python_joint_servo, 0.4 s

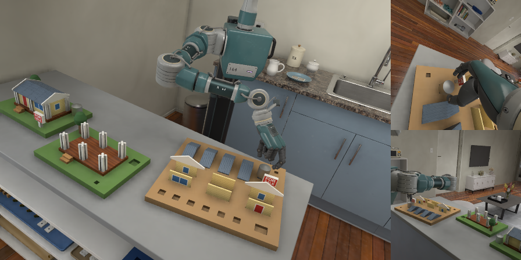R joints 82 25 -92 102 57 -58 45, 537 92 964, -1 0 -100, 76 64 -1, 55, tips 15 12 124, 24 82 126, 6 82 125, -10 40 66, -21 39 59. Torso joints 727. Base. Camera 1323 -265 1538, -85 9 -53, 1 99 15
arm.servo_j([1.433, 0.441, -1.600, 1.776, 0.997, -1.016, 0.778])
arm.gripper.move(0.055)
arm.move_thumb(0.015, 0.012, 0.124)
arm.move_index(0.024, 0.082, 0.126)
arm.move_middle(0.006, 0.082, 0.125)
arm.move_ring(-0.010, 0.040, 0.066)
arm.move_little(-0.021, 0.039, 0.059)
torso.move(0.727)
base.move(0.000, 0.000, 0.000)

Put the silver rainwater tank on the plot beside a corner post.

arm.servo_j([1.416, 0.435, -1.605, 1.768, 0.974, -1.004, 0.787])
arm.gripper.move(0.056)
arm.move_index(0.024, 0.083, 0.126)
arm.move_little(-0.021, 0.040, 0.059)
